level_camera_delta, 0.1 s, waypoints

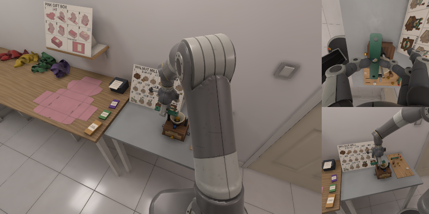R 33 686 593, 0 100 1, 36 0 93, 20, tips 0 -24 158, 30 95 176, 0 19 160, -30 105 172. Base. Camera 900, 0 74 67, 100 0 0

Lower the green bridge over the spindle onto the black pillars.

R526487503500496499486t500507497i500500500m500490495r500503499 B500500500
